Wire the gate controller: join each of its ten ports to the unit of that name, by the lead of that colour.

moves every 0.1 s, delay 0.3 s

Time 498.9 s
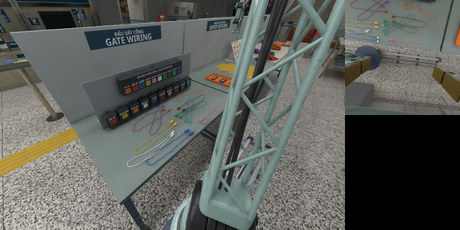C539 R589521440500600500571500570176e549452330 E455539

hold
B500497500
B500489500
B500477500
B501465499
B501456499
B500449500
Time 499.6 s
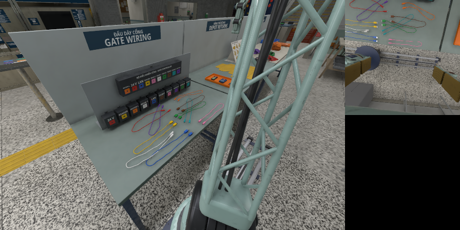C539 R589521440500600500571499570176e548452329 E455539

B500443500
B501440499
B501439499
B501441499
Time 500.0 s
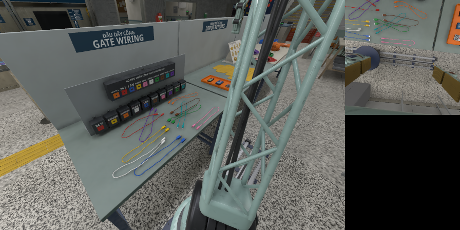C539 R589521440500600500571499570176e546452328 E455539

B501444499
B501450499
B501457500
B500467500
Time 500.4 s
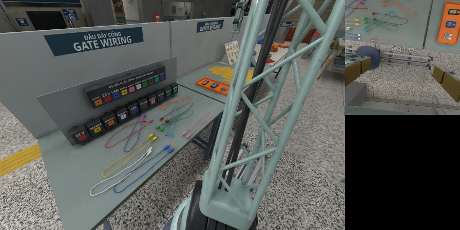C539 R589521440500600500571500570176e546452328 E455539

B500477500
B501489500
hold
hold
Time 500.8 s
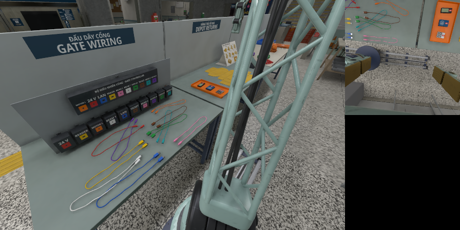C539 R589521440500600500571501570176e548452330 E455539

hold
hold
hold
hold
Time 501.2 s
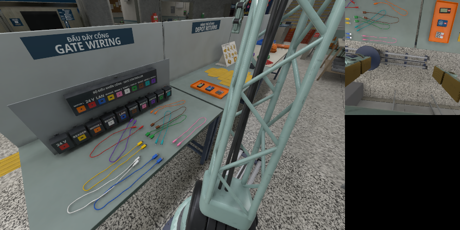C539 R589521440500600500571500570176e549452331 E455539

E510503
E531511
E554519
E563523
E551518
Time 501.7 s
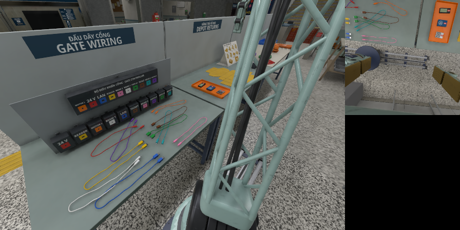C540 R593521438500600500572500569176e551452329 E456539

hold
hold
hold
hold
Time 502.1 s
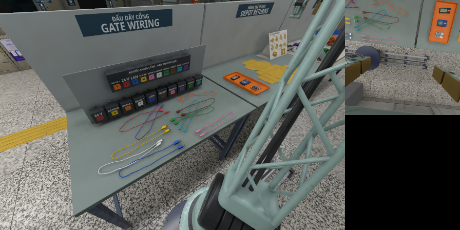C544 R639519412500600500586500550176e572450316 E470544

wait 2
R494508505500497500460
R488518510501495501460
R481528517501492501460
R476534520502489501500
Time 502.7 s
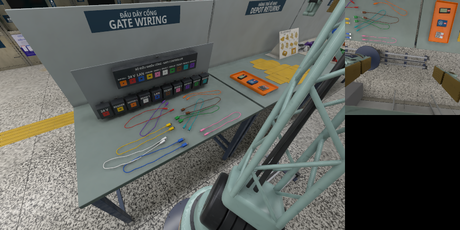C545 R644519408500600500588500548176e575450314 E471544

R472538523502488501500
R472539522502488501500
R472540524503488502460
R472539524503488502460
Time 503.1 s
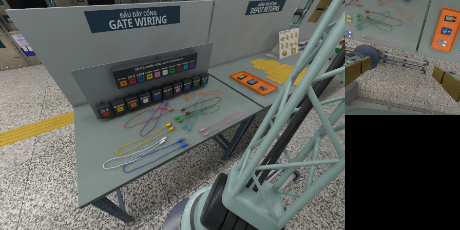C545 R636531415499600501581501558176e572450316 E471544

R472539523503487502460
R471539523503487503460
R472539523503488503460
R472540524503488502460
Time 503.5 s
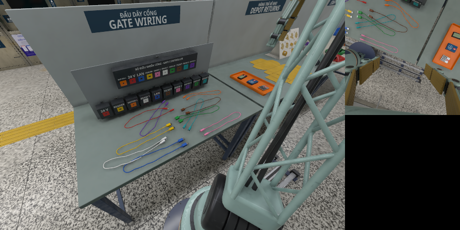C545 R624548425497600502569501572129e570451321 E471544

R471539524503488502460
R472539524502488503460
R472539523502487503460
R472540524502487503472
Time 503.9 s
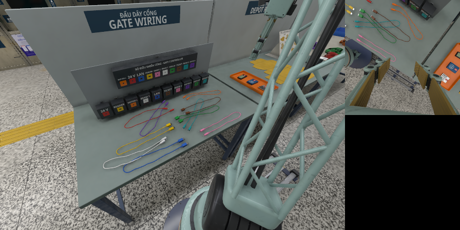C545 R611566436494600503554501584071e569454329 E471544

R471540524503488503500
R472540523502488502500
R472539523502488502500
R472540525502488503500
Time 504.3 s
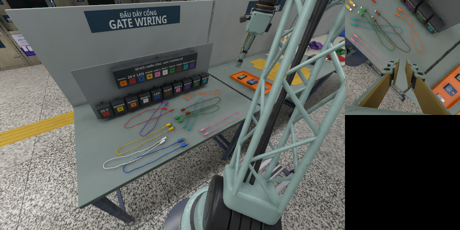C545 R599583446490599502536501593014e568459340 E471544

R472540524502487503500
R472539524502487503500
R472539523502488503500
R473541524502488503500
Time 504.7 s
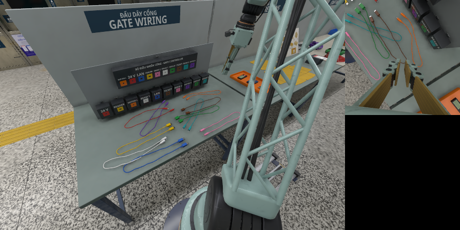C545 R586601456487599501518501598014e567466353 E471544

R472540524501488503500
R472539523501488502500
R475536521502489502500
R479530518502491502500
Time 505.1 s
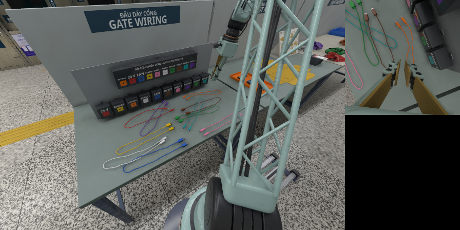C545 R574618467483599498499501600014e565477368 E471544

R485522513502494502500
R489514510501496502500
R496506504501498501500
hold
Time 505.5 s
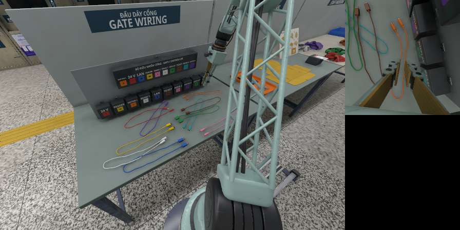C545 R563634476481598495482502598014e561488381 E471544

R500499500
hold
hold
hold
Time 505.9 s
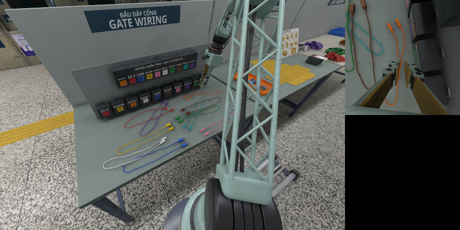C545 R561638478480598495478501598014e561491385 E471544

R500500499
hold
hold
R500499500
hold
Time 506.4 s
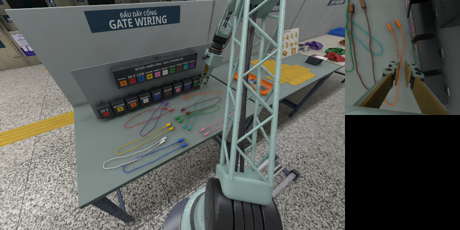C545 R560638478480598495478500598014e561491384 E471544

hold
R502513499500503500500
R505526497500505500500
R506532498500505500500
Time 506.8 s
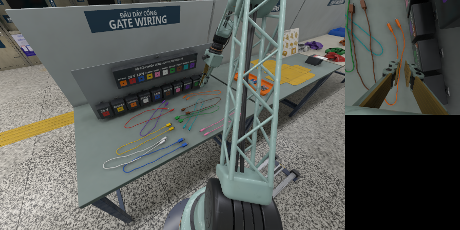C545 R560637478480598495478500598014e561491384 E471544

R505528498501504500500
R503521499
R502512500
R501506500
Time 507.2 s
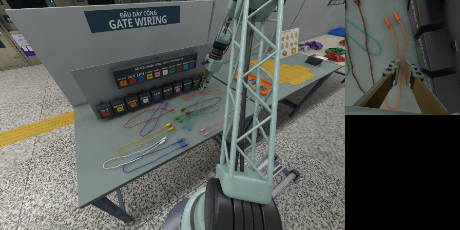C545 R562648477479598496484501599014e562494387 E471544

hold
R500506500
hold
hold
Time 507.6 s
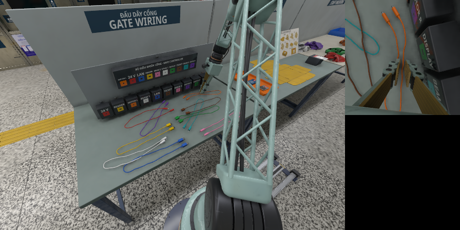C545 R563652477479598497485500599014e563496388 E471544

R500503500
R501500500500500500493
R501500500500500500493
R500500500500500500486
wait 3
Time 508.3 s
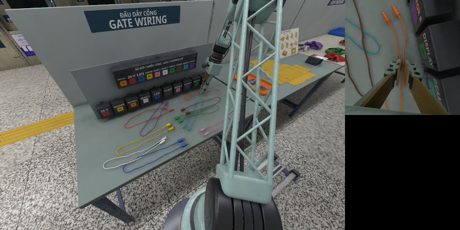C545 R563652477480598497485500599004e563496388 E471544

hold
hold
R504491500
R510482499500501500500
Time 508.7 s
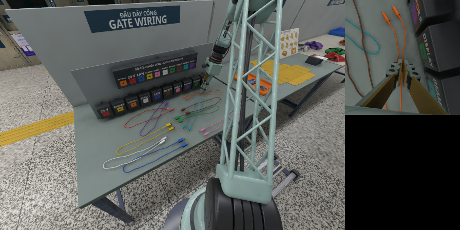C545 R563652477480598497485500599002e563496388 E471544

R525477498500504501500
R539479499500506501500
R550484499499507501500
R553489498499507500500
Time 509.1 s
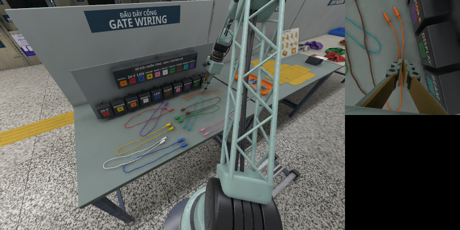C545 R565648477480598498486500599002e564494386 E471544

R554495498500507499500
R554498498500507499500
R552503498500507499500
R548507498500507499500
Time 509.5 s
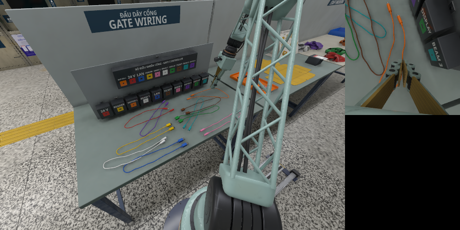C545 R585640476478598499496500600002e575493382 E471544

R538516498500507498500
R528523499500506498500
R516524499
R507517500
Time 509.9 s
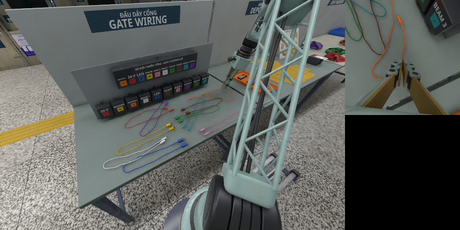C545 R607641475478597501507500600002e588496381 E471544

R502509500501501499500
R500503500500501499500
hold
R500500500
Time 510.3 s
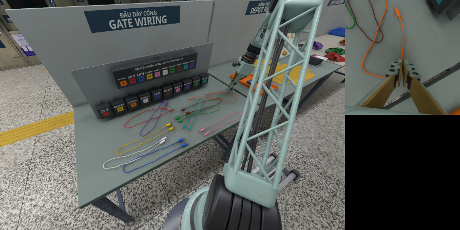C545 R616650475479598502512500599002e593501383 E471544

hold
hold
hold
R500500500500500500514
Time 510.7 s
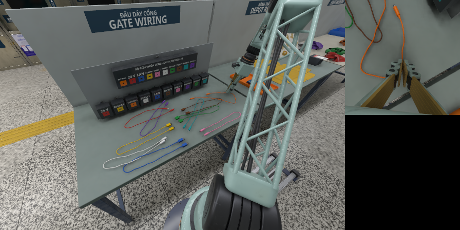C545 R616651475480598503513500599002e593501383 E471544

hold
hold
hold
hold
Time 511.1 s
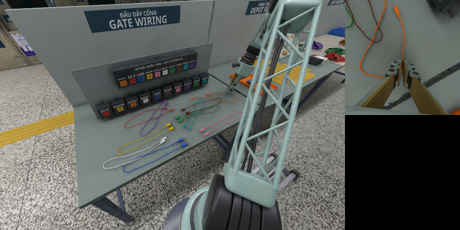C545 R616651475479598503513500599007e593501383 E471544

R501491500
R501480500500500500505
R491472497500498500500
R478471493500495500500
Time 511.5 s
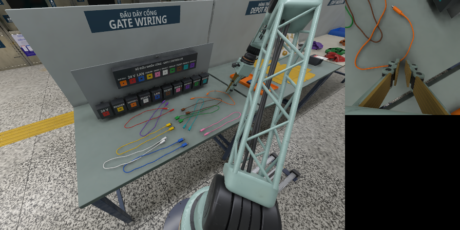C545 R616650474479598502513500599016e593501383 E471544

R463478490500493500500
R453490488499492500500
R448499487499491500500
R447499487499490501500
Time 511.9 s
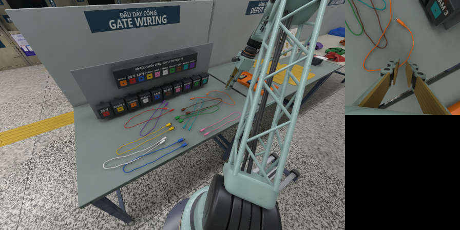C545 R610639473479598503508499600021e589495379 E471544

R447498487499490501500
R447499487499491501500
R447498486499491501500
R448498487499490501500
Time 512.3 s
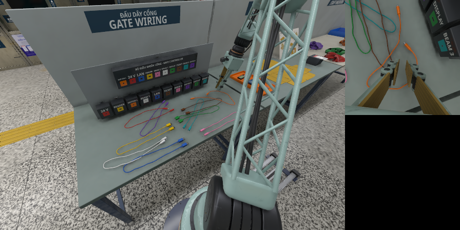C545 R587637467480598500494499600021e577487376 E471544

R448498487499490501500
R449499487499491501500
R453499489499492502500
R458498490499493502500
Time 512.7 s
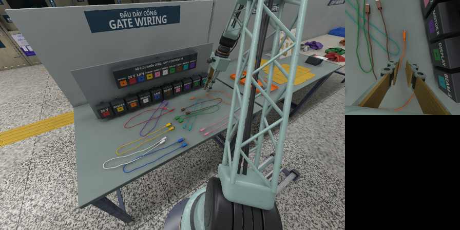C545 R564637461481598497480500598021e563481374 E471544

R469499492499495502500
R478499495500496501500
R489500498
hold
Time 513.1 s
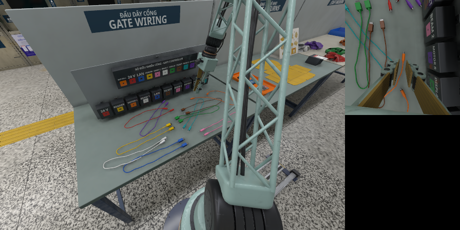C545 R544636457481598494469500595021e552478372 E471544

R501500500
hold
R500501500
R501507500
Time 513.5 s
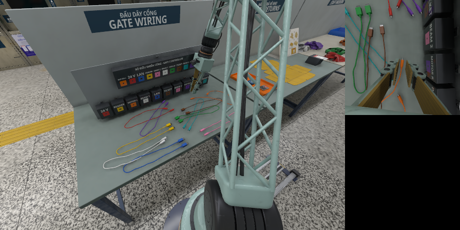C545 R540636456481598494467500594021e548477371 E471544

R502516501
R503524501
R503528501500499501500
R503524501
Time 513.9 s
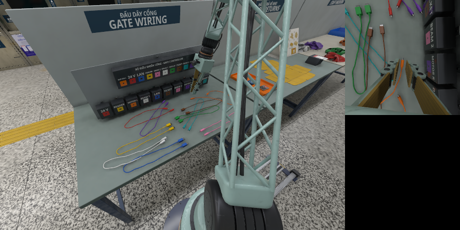C545 R540638456481598493467500594021e549478372 E471544

R502519502500500500500
R501513501
R501509500
R501505500
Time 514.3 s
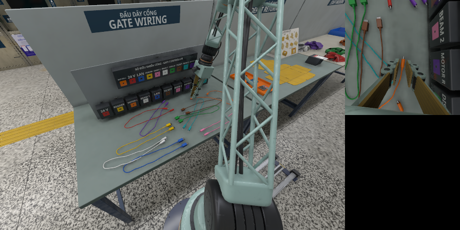C545 R542649456480598493466500594021e551483378 E471544

hold
hold
R500502500
R501500500500500500490
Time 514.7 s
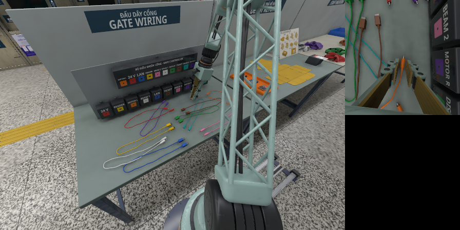C545 R542651456480598493466500594021e551485380 E471544

R501500500500500500490
R500500500500500500479
hold
hold
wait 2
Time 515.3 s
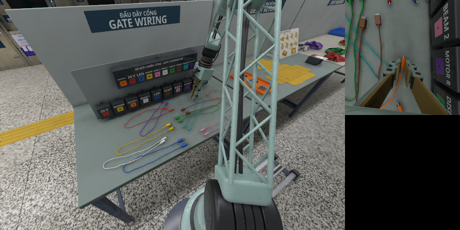C545 R542651456480598493466500594011e551485380 E471544

hold
R500490500
R499478499500501500500
R495465497500503500500
R490459494500506500500
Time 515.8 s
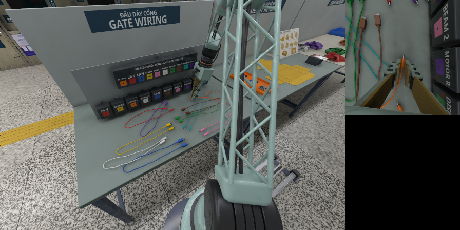C545 R542651456480598493466500594010e551485380 E471544

R485456490499510500500
R480455487499513500500
R477456486499513500500
R476456486499514501500
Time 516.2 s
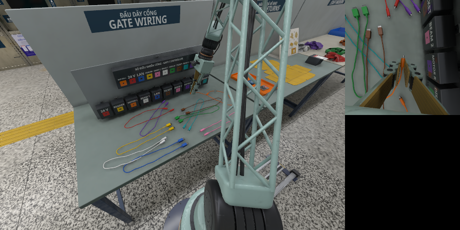C545 R539636454480598495473499596010e549477371 E471544

R477457486499514501500
R476458485498514501500
R473460484498514501500
R470464482499515501500
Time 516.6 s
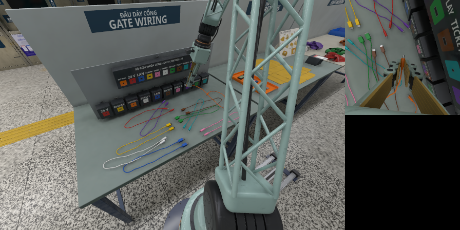C545 R529616448480598500494499600010e544465355 E471544

R466469479499516501500
R463475477499515501500
R460481476499515501500
R458487475499515502500
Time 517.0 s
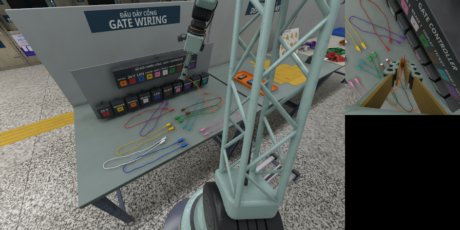C545 R517599441480598504517499598010e538456339 E471544

R457492474499514502500
R457495473499514501500
R456495473499514501500
R456495473499513502500
